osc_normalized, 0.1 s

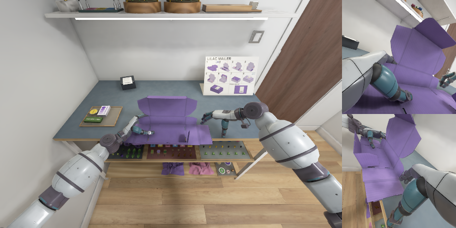R 666 -255 854, -3 17 -99, 66 74 11, 119, tips 21 -14 152, 30 129 153, 5 130 154. L 699 127 849, 23 -89 -38, -91 -6 -42, 89, tips 34 -8 155, 30 -118 154, 6 -116 155. Base. Head 0 45. Camera 194 0 1447, 71 0 -71, 0 -100 0

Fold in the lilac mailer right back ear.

[0.053, 0.097, -0.007, 0.000, 0.000, 0.000, -1.00, 0.000, 0.000, 0.000, 0.000, 0.000, 0.000, 0.000, 0.000, 0.000, 0.000, 0.000, 0.000, 0.000, 0.000, 0.000, -0.63, 0.000, 0.000, 0.000, 0.000, 0.000, 0.000, 0.000, 0.000, 0.000, 0.000, 0.000, 0.000, 0.000, 0.000]
